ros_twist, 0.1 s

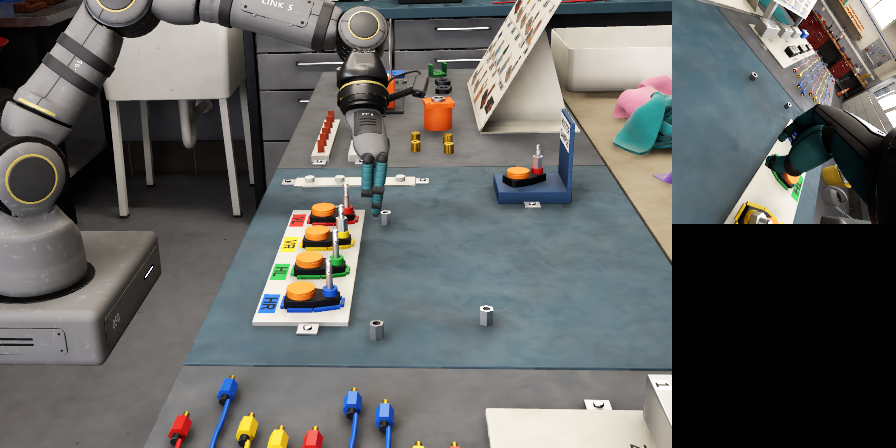R 525 -16 90, -1 1 -100, 6 -100 -1, 15, tips 13 20 104, 13 59 105, 6 37 62. Base. Camera 574 -1055 469, -9 93 -37, 100 8 -4

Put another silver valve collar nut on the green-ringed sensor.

twist: {linear: {x: 0.152, y: -0.167, z: 0.002}, angular: {x: 0.05, y: -0.02, z: 1.80}}
gripper: {position: 0.015}
thumb: {thumb_x: 0.000, thumb_y: 0.000, thumb_z: 0.000}
index: {index_x: 0.000, index_y: 0.000, index_z: 0.000}
middle: {middle_x: 0.000, middle_y: 0.000, middle_z: 0.000}
cmd_vel: {linear: {x: 0.000, y: 0.000}, angular: {z: 0.00}}
